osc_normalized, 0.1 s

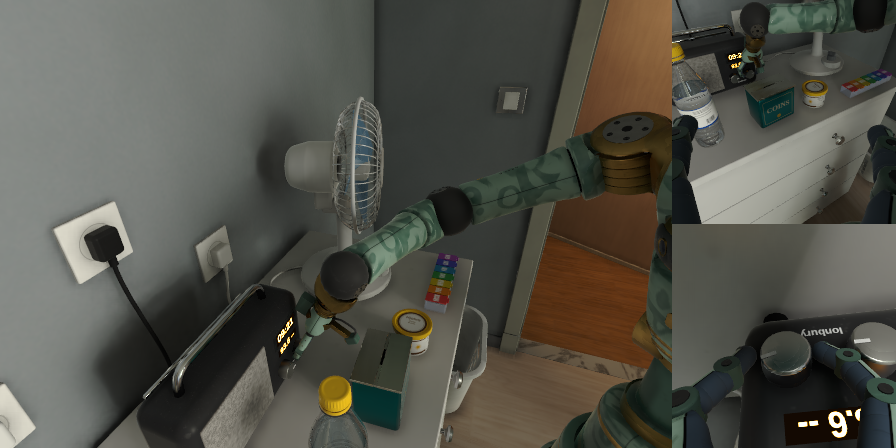R 533 -265 60, 34 -26 -90, 69 72 5, 28, tips 0 -20 97, 0 20 97. L 324 101 246, 26 -94 -24, -96 -25 -9, 83, tips 0 50 96, 0 -49 97. Camera 622 166 521, -30 -83 -48, -93 36 -5

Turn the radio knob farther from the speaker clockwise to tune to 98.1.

[0.000, 0.000, 0.000, 0.000, 0.000, 0.000, 0.56, 0.000, 0.023, 0.000, 0.000, 0.000, 0.000, 0.000, 0.000, 0.000, 0.000, 0.000, 0.000, -1.00, 0.000, 0.000, 0.000, 0.000, 0.000, 0.000]
